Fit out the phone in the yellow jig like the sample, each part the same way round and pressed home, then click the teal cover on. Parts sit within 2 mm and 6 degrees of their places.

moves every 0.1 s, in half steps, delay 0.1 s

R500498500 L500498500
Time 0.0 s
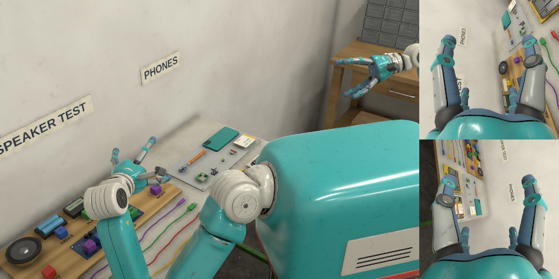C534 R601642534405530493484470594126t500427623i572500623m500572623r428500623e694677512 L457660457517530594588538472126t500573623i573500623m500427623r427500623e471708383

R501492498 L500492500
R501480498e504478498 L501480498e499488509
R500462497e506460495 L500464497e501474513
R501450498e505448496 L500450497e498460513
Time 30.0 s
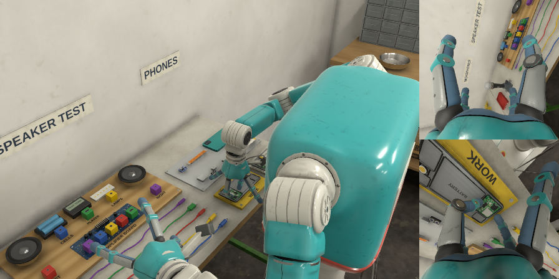C534 R518718497500600500439500421028t500479624i593500611m500521623r407500611e561672556 L469638374444530578581538543126t500573623i573500623m500427623r427500623e528688336

R489478526500532500500t500505498i502500498m500494498r498500498e497476520
R481482536499546502500t500502500i502500498m500498500r498500498
R477486545499566502500t500501500
R473488553499582502500i503500497r497500497e511488520
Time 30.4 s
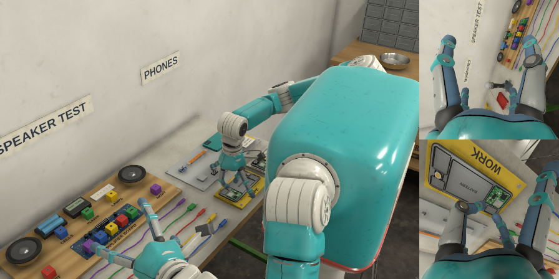C534 R514715505500600500416500446020t500483623i594500611m500517623r406500611e562669559 L469638374444530578581538543126t500573623i573500623m500427623r427500623e528688335

R471492558499594502500e509486519
R469494560499602502500
R472500556499598502500i502500498r498500498
R472502555500590500500
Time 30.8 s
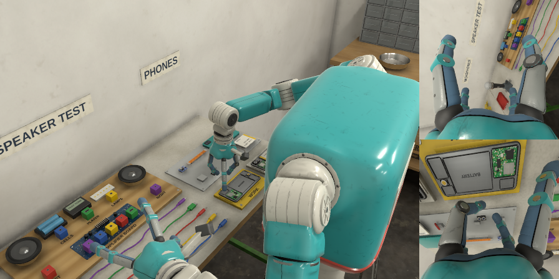C534 R508714517500600500401500515020t500483623i594500611m500517623r406500611e564669562 L469638374444530578581538543126t500573623i573500623m500427623r427500623e528688335

R476504549500574500500
R480508542499558502500i502500498r498500498
R485512531499538502500
R491514518499524502500
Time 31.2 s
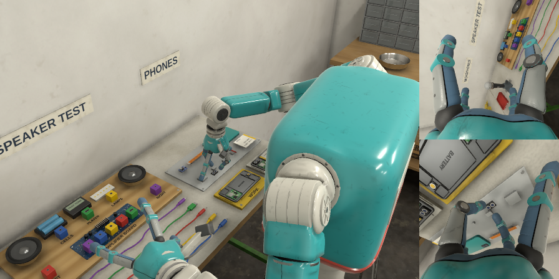C534 R503716526500600500417500556020t500483623i593500612m500517623r407500612e566671561 L469638374444530578581538543126t500573623i573500623m500427623r427500623e528688335

R496508507i502500498r498500498
R499500502502502501500
Ri502500498r498500498
Ri504500496r498500498
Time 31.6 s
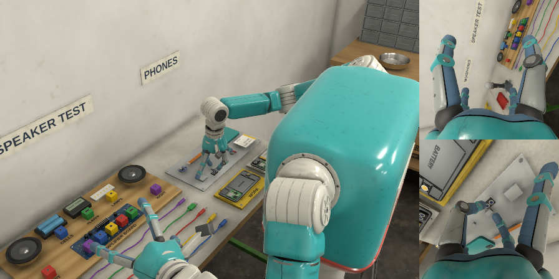C534 R502718528500600500420500560020t500483623i592500612m500517623r408500612e566671561 L469638374444530578581538543126t500573623i573500623m500427623r427500623e528688335

R500500500r498500498
R499508502
R501516504
R501518502
R500516500
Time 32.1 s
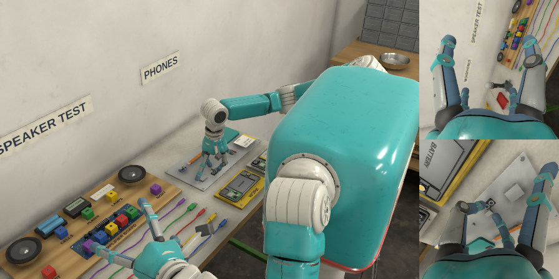C534 R502720528500600500420500560020t500483623i592500612m500517623r410500614e567672561 L469638374444530578581538543126t500573623i573500623m500427623r427500623e528688335

R501512498
R500508500
hold
hold
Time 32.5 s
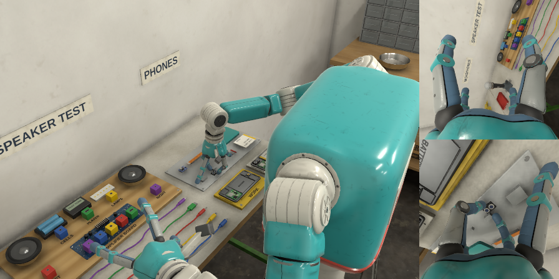C534 R502723528500600500420500560020t500483623i592500612m500517623r410500614e567673560 L469638374444530578581538543126t500573623i573500623m500427623r427500623e528688335

Rt500505500m500496500r494500495
Rm500495500
Rt500506500m500495500
Rt500506500m500494500
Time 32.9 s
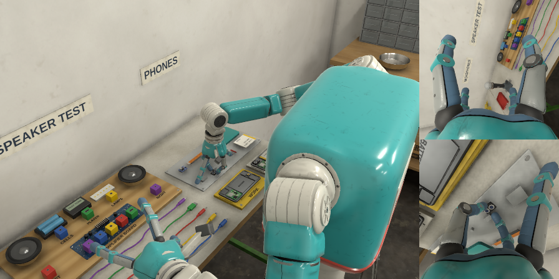C534 R502723528500600500420500560013t500487623i592500612m500514623r406500611e567673560 L469638374444530578581538543126t500573623i573500623m500427623r427500623e528688335

Rt500506500m500494500
Rt500500499m500494499r499500499
Rt500503498m500496498
Rt500508496i502500498m500490495r501500501
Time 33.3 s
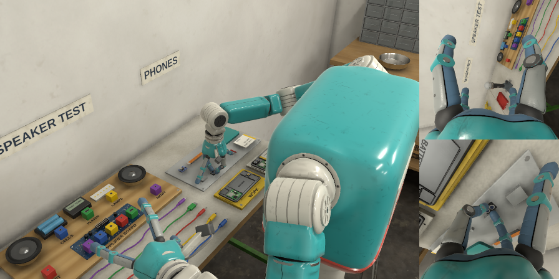C534 R502723528500600500420500560007t500490624i592500612m500510624r404500609e567673560 L469638374444530578581538543126t500573623i573500623m500427623r427500623e528688335

Rt500509497i499500500m500491495r504500503
Ri498500502r506500505
Ri498500502r506500505
Ri498500501r505500504
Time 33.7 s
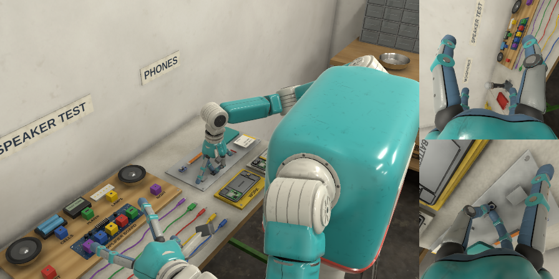C534 R502723528500600500420500560002t500493623i589500615m500509623r409500613e567673560 L469638374444530578581538543126t500573623i573500623m500427623r427500623e528688335

hold
R502498501
R502492501
R501484496
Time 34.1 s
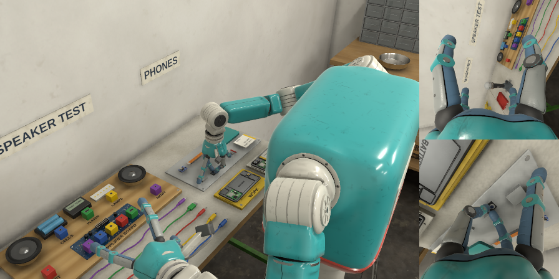C534 R502723528500600500420500560002t500493624i584500618m500509623r412500616e567673560 L469638374444530578581538543126t500573623i573500623m500427623r427500623e528688335

R505474483
R512468464
R519472441500498500500e486500490
R523482425e480490490
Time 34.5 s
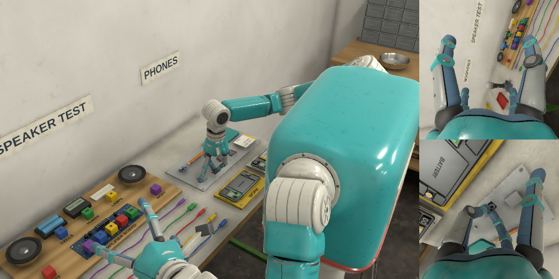C534 R504717523500600500420500559002t500493624i583500619m500509623r413500616e566673560 L469638374444530578581538543126t500573623i573500623m500427623r427500623e528688335

R526492416e477492485
R525500418498498499500e473492484
R521510433e480498484
R514514456
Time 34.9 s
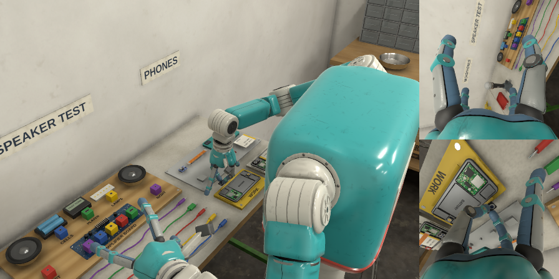C534 R510717504500600500419500558002t500493624i583500619m500509623r413500616e560671556 L469638374444530578581538543126t500573623i573500623m500427623r427500623e528688335

R508508477
R504502493
hold
hold
hold
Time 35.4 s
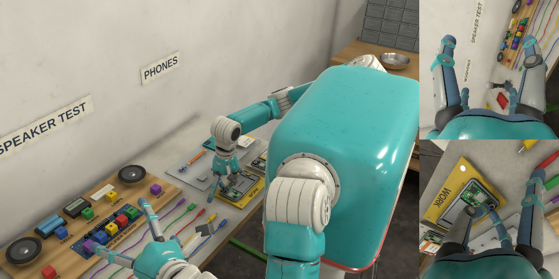C534 R511718502500600500419500558002t500493624i583500619m500509623r413500616e560672555 L469638374444530578581538543126t500573623i573500623m500427623r427500623e528688336

hold
R499502502
R499504502
R499506502
R502506501
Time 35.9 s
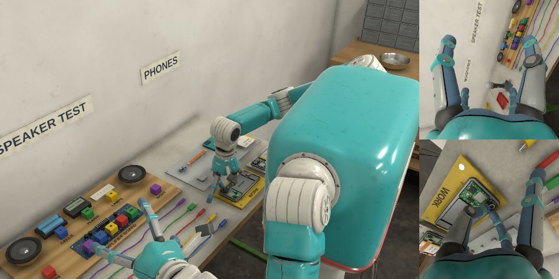C534 R510719502500600500419500558002t500493624i583500619m500509623r413500616e560672555 L469638374444530578581538543126t500573623i573500623m500427623r427500623e528688336

R502506501
R502508501
R502512501
R502516501
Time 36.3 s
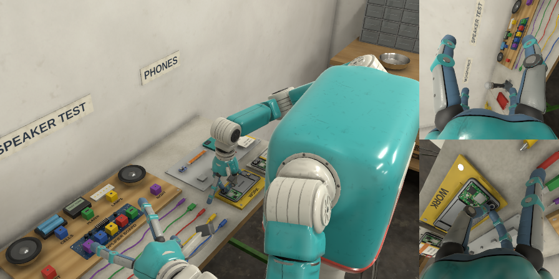C534 R511720502500600499419500558002t500493623i583500619m500509623r413500616e561673555 L469638374444530578581538543126t500573623i573500623m500427623r427500623e528688336

R501518502
R501522502
hold
R501520502
R501510502
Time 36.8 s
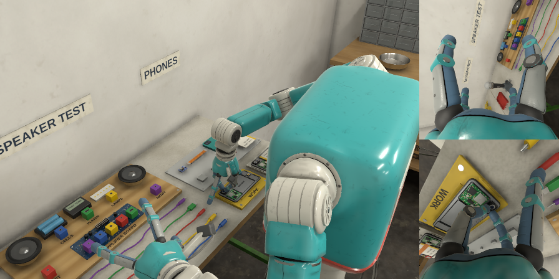C534 R511720502499600499419500558003t500493623i583500619m500509623r413500616e561673555 L469638374444530578581538544126t500573623i573500623m500427623r427500623e528688336

R499500502
R499498502t500503498i507500495m500494497r498500499
Rt500498499i510500493m500500499r494500495
Rt500494500m500504500r494500495
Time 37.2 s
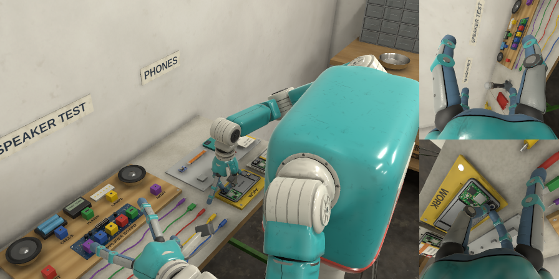C534 R510720502500600499419500558003t500492623i587500616m500509623r412500615e561673554 L469638374444530578581538543126t500573623i573500623m500427623r427500623e528688336

Rt500494500m500505500
Rt500494501r495500496
Rt500496500i503500497r496500497
Rt500499500i503500497
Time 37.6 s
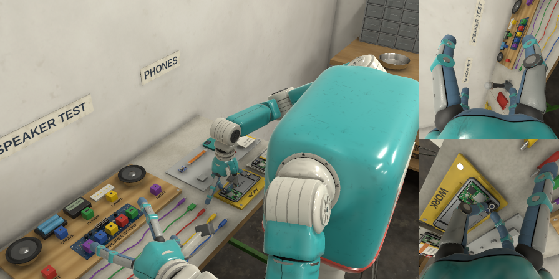C534 R510720502500600500419500558013t500486623i592500612m500513623r409500613e561673555 L469638374444530578581538543126t500573623i573500623m500427623r427500623e528688336

Ri503500497r497500497
Ri502500498r497500497
Rr497500497
Rr498500498
hold
Ri504500497
R500490500r498500498
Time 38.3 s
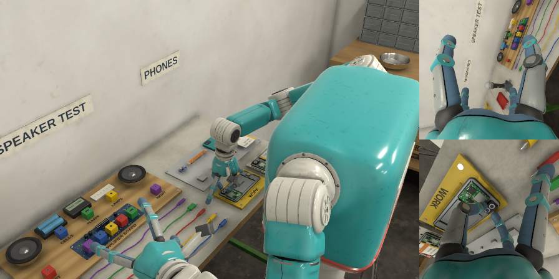C534 R510720502500600500419500558014t500486623i590500614m500514623r408500612e561673555 L469638374444530578581538543126t500573623i573500623m500427623r427500623e528688336

R502480501t500495500m500505500r496500496
R503476511i503500497
R506476524i503500497
R508478546i503500497
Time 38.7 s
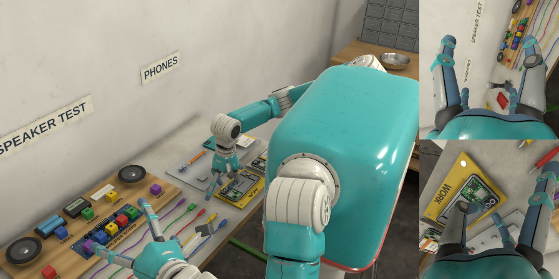C534 R511717504500600500419500558022t500482623i593500611m500517623r408500612e561672556 L469638374444530578581538543126t500573623i573500623m500427623r427500623e528688336

R513480566i502500498
R516486583
R518488592502502501500
R519490601i504500496
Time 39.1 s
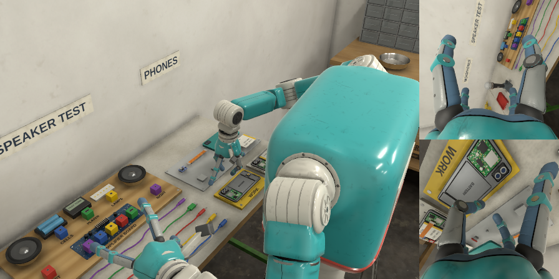C534 R514713522500600500419500559024t500481623i592500612m500519623r408500612e570667567 L469638374444530578581538543126t500573623i573500623m500427623r427500623e528688336

R520492605
R518496605501500502500
R517500600501502502500
R517502588
